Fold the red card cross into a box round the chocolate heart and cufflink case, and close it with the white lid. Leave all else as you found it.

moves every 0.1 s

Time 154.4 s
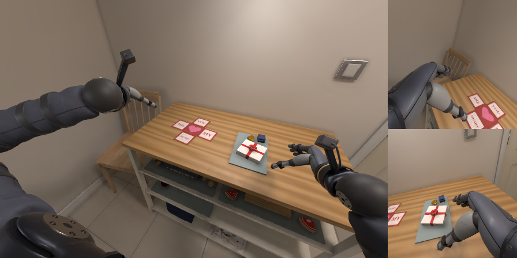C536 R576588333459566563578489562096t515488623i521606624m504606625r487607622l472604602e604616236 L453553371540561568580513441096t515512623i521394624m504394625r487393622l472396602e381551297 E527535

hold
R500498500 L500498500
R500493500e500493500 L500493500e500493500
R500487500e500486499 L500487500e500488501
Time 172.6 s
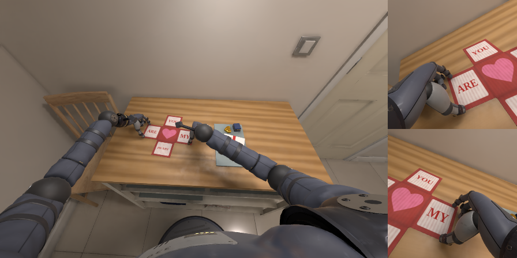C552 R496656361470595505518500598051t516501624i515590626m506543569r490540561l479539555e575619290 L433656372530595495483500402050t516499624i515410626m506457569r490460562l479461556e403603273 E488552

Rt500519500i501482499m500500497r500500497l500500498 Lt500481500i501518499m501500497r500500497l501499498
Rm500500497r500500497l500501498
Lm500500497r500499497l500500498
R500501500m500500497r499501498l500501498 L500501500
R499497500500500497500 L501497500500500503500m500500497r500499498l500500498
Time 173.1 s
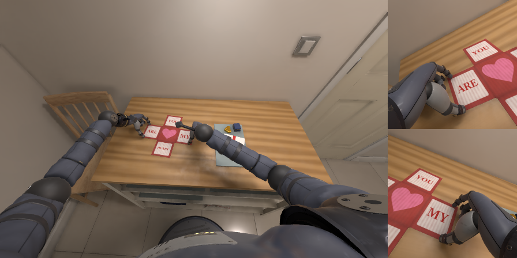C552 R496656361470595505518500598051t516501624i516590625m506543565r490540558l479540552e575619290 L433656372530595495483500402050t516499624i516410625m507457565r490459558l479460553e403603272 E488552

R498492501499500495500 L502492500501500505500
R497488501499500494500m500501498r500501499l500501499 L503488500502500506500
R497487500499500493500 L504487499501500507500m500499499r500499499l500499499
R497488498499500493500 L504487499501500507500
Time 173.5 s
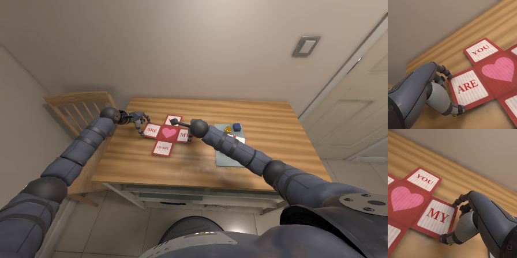C552 R496652361479598504518500598051t515501624i515590625m506544563r490541557l478541552e571617294 L434651372521598496483500401051t516499624i515410625m507456564r490459557l479460552e401601272 E488552

R497489497499501495500m500501500r500501499l500501499 L505490499501501505500
R499494494499502497500 L505494498500503503500m500499499r499499499l500499499
R501498491500503499500 L506497497500504501500
R503500488500504500500 L506499496500504500500
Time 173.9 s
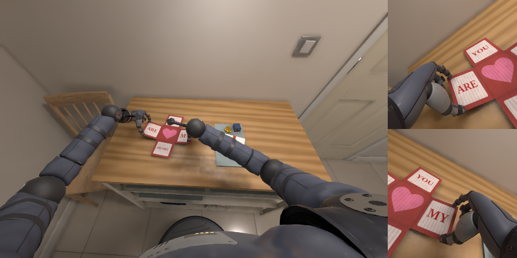C552 R496649357484599504522500598052t515501624i515590625m506545563r490542556l478542551e569617295 L436649371516599497479500402051t515499624i515410625m507455562r490457556l478458551e400601272 E488552

R504500487500504500500 L507500496500505500500
R504500485500505500500e504503495 L508500496500506500500
R504500484500505500500 L508500496500506500500
R504500483500505500500 L508500495500506499500
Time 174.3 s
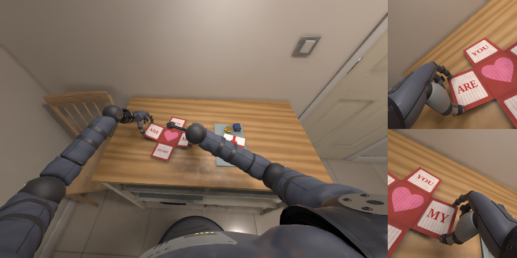C552 R498649351484599505529500596052t515501624i515590625m506545563r490542556l478542551e570619292 L439648369515599495471500404051t515499624i515410625m507455562r490457556l478458551e400601272 E488552

R504500482500506500500 L509500494500506499500
R504500482500506500500 L510500494500506500500
R504500481500506500500 L510500494500507500500
R503500481500506500500 L510500495500507500500
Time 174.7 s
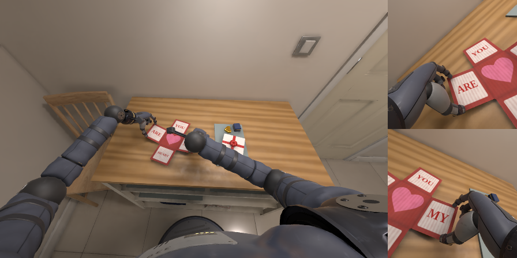C552 R500649343485599507538500592052t515501624i515590625m506545563r490542556l478542551e571622287 L443649366515599494462500408051t516499624i515410625m507455562r490457556l478458551e400601272 E488552

R503500482500506500500 L510500495499506500500
R503500483500506500500 L510500495499506500500
R503501483499506500500 L509500495500506500500
R503500484500506500500e499503494 L509500495500506500500
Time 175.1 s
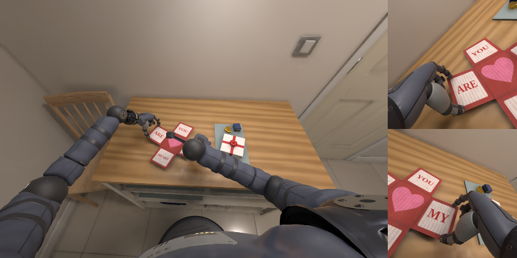C552 R502649335485599507547500588052t515501624i515590625m506545563r490542556l478542551e570624283 L447649364514599492453500412051t515499624i515410625m507455562r490457556l478458551e401601273 E488552

R503500485500505500500 L508500495500506500500
R503500487500505500500 L508499496500505499500
R502500488500504500500 L508500496500504500500
R501501490499504499500 L507501496500503500500
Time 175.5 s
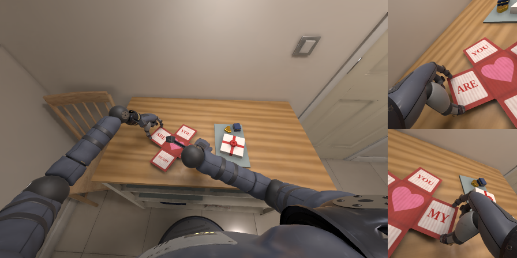C552 R503649330486599509553500585052t515501624i515590625m506545563r490542556l478542551e570626280 L451649362514599491447500415051t515499624i515410625m507455562r490457556l478458551e402602273 E488552

R500501493499503499500 L506501496501503501500
R498498497498501497500 L505498497502502503500
R496494501497500495500 L504494497503500504500
R492490505497500495500e470508489 L505492497504500505500
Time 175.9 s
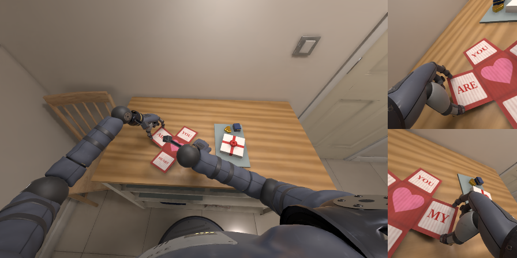C552 R502647329491599506554500584052t515501624i515590625m506545563r490542556l478542551e566626281 L452647361509599494446500416051t515499624i515410625m507455562r490457556l478458551e401602272 E488552

R494491504496500494500e457516467 L505492496504500506500
R497495501496500494500e461512471 L504493496503500505500
R497496502497500495500e472504485 L504494496503500505500e496497500
R496496504497500495500e476501492 L505495498503500505500
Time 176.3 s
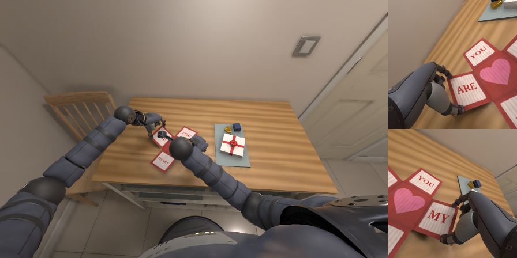C552 R501645330498600501554500584052t514501624i516590625m506545563r490542556l478542551e551630271 L454645360501600499445500416051t515499624i515410625m507455562r490457556l478458551e400601272 E489552

R496497503498500496500e478500493 L505496498502500504500
R497498502498500497500e483500494 L504498497501500503500
R498498501499500498500e489499496 L502499498501500502500
R501501499501501501500e501501495 L499502501499500499500
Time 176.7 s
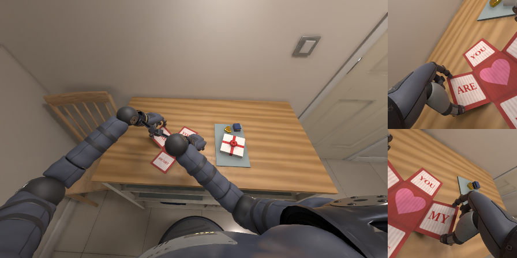C552 R499644331503600498554501584052t514501624i516590625m506545563r490542556l478542551e543630268 L455644359497600502445500416051t515499624i515410625m507455562r490457556l478458551e400601272 E488552

R505505497504501504500e514504493 L496505503497500495500
R508508496505500506500e522505490 L494507505495500493500
R508509495505500507500e524505488 L493509505495500493500
R507511495505500508500e522504485 L493510504495500493500
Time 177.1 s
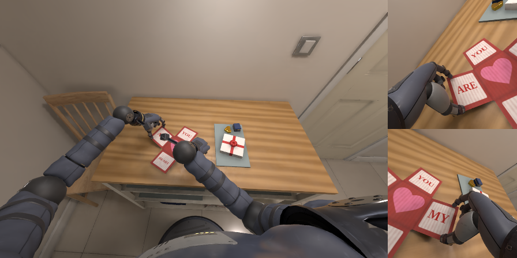C552 R502647329493600504555500584052t514501624i516590625m506545563r490542556l478542551e551632264 L453647361507600495445500416051t515499624i516410625m507455562r490457556l478458551e400601272 E488552

R505511496505500507500 L494511503495500493500
R503507498503500504500 L496507502
R501502499
L500500500500499500500
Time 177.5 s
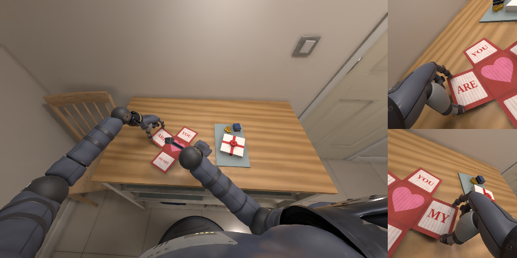C552 R503650328488599508554500584052t515501624i516590625m506545563r490542556l478542551e556633260 L452650362512599492445500416051t515499624i516410625m507455562r490457556l478458551e402601273 E488552

L500500500
L500500500500500500500
hold
hold
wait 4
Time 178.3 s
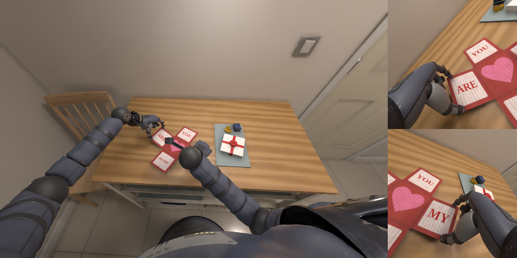C552 R503650328488599508554500584052t515501624i516590625m506545563r490542556l478542551e556633260 L452650362512599492445500416051t515499624i516410625m507455562r490457556l478458551e402601273 E488552

hold
Rt501517500i500484500r500501500l500500501 Lt500483500i500516500m500500501l500500501
Rt501507502i500494502m500499504r500499502 Lt500493502i500506502m500501505r500500503l501502502
Rt500495501i499507501m500500506r500499505l501499504 Lt500505501i499493501m500501509r500502508l501501504
Rt500490499i499512499m500498509r500498509l501496506 Lt500510500i500489500m499499508r500502506l501502505
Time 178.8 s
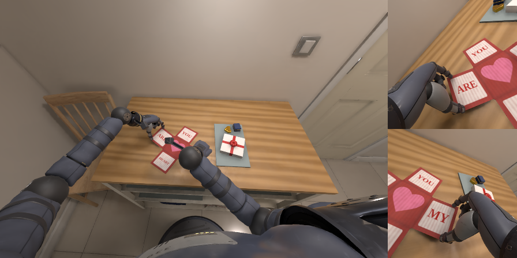C552 R503650328488599508554500584054t515500626i515593627m506544568r490541559l478541553e556633260 L452650362512599492445500416053t515500626i515407627m507456569r490459561l478460554e402601273 E488552

Rt500488498i500513497m500499508l501497507 Lt500512498i500487498m499500506r500501503
Rt500493498i500506498 Lt500506498i500494498m500501504r500500502
Rt500498500r500500502 Lr500500502l500500502
R500500500500500501500
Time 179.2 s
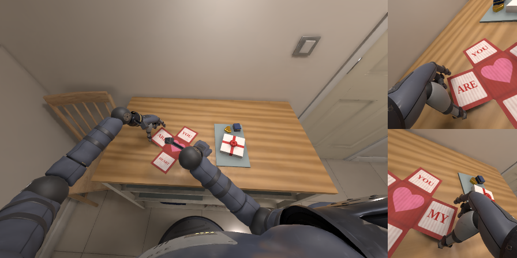C552 R503650328488599508554500584067t515491624i515602624m506543574r490540566l479539559e556633260 L452650362512599492445500416066t515509624i515398625m506457574r490459564l478461557e402601273 E488552

R504498501501500502500 L496498499499500499500r500500502l500500502
R513494502503500504500 L487494497498500496500
R519492505504499505500 L481492494497499494500t500500501l501500501
R519492510503495506500 L480492489496496494500r500501501l501500501
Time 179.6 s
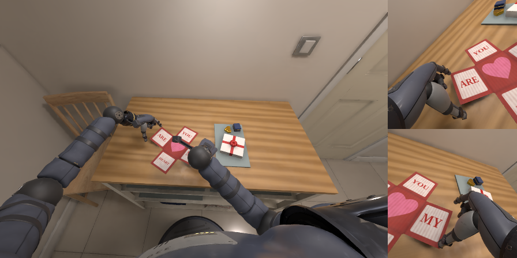C552 R507648330483598511554500584066t515491624i515602624m506543574r490540566l479539559e561633258 L447647360517598489446500416066t515509624i515398624m507457574r490459565l478461559e399601271 E488552

R516494514502491506500 L484494485497491494500
R511497515502486505500 L489497485498486495500
R506499515501483503500e529493510 L493499484499483496500
R505499517501482503500e528491514 L495499483499482497500
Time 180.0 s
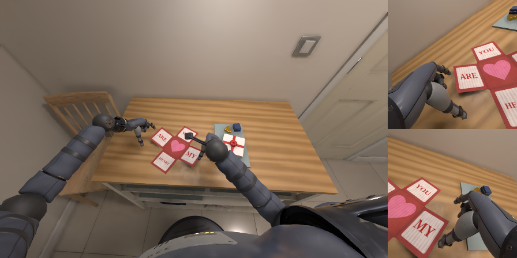C552 R512646337473596508533501594066t515492624i515602624m506543574r490540566l479539559e573631260 L442646353527596492467501406066t515509624i515398624m507457574r490460566l479461559e392602261 E488552

R506499519501482503500e527490514 L495500481499482497500
R506499519501482503500e526489514 L495500481499482497500
R505499519501482504500e524488516 L495500481499482497500
R504500519500483504500e522487516 L496500481499482497500
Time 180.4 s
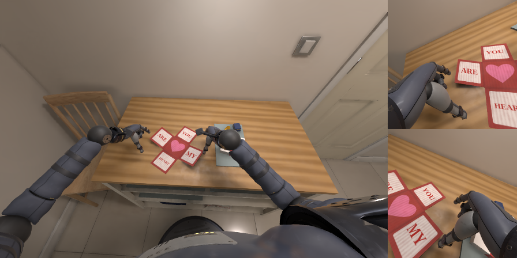C552 R514646344468595502509501600066t515492624i515602624m506543574r490540566l479539559e584626267 L440645346532595498490501400066t515509624i515398624m507457574r490460566l479461559e388605250 E488552

R503499520501483503500 L498500481500482497500
R500500519501482503500 L500500481500482497500
R498500518501482503500 L503501481499483497500
R495500517501482502500 L506501482498483499500
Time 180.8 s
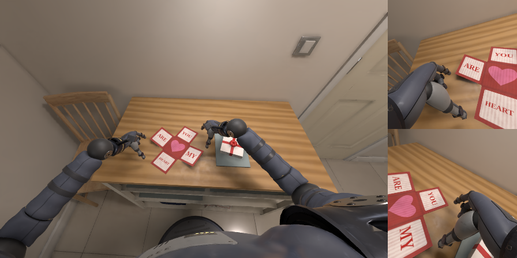C552 R514646353465593492479500598066t515492624i515602624m506543574r490540566l479539559e591620276 L441646336536593508520500402066t515509624i515398624m507457574r490460566l479461559e388609239 E488552

R492501517500482500500 L509502483498482500500
R490502516500482499500 L511502484499482501500
R487502515501482499500 L514502485499482501500e520518494
R484502515501482499500 L516502485499482502500e524519497
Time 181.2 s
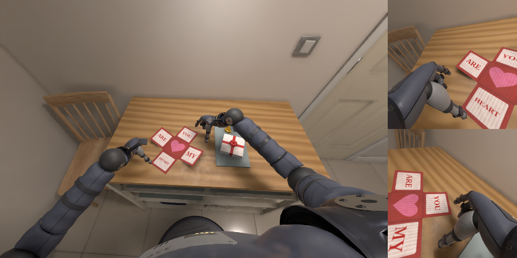C552 R509646360469594483453500588066t515492624i515602624m506543574r490540566l479539559e589615287 L446646330532594516547499412066t515509624i515398624m507457574r490460566l479461559e396616234 E488552

R482502515501482499500 L517503484499482502500e528520497
R482502516501482499500 L518503485499482501500e531519498
R482502515501482499500 L519502485499482501500e533518500
R483502515502482499500 L519503484499482502500e534516500
